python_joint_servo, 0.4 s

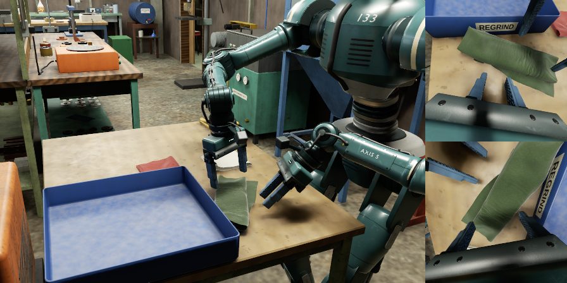R joints 66 18 -83 85 76 -88 -40, 436 -29 62, -14 5 -99, 96 27 -12, 96. L joints 22 38 -66 125 5 -71 50, 387 76 36, 60 -25 -77, -41 -91 -3, 40. Torso joints 434. Base. Camera 891 757 518, -43 -83 -37, -89 45 2
right.servo_j([1.150, 0.312, -1.442, 1.481, 1.319, -1.541, -0.691])
right.gripper.move(0.096)
left.servo_j([0.393, 0.670, -1.143, 2.179, 0.092, -1.231, 0.872])
left.gripper.move(0.040)
torso.move(0.434)
base.move(0.000, 0.000, 0.000)

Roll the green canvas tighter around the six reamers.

right.servo_j([1.154, 0.274, -1.435, 1.391, 1.380, -1.531, -1.051])
left.servo_j([0.430, 0.584, -1.189, 2.145, 0.091, -1.303, 0.859])
torso.move(0.435)
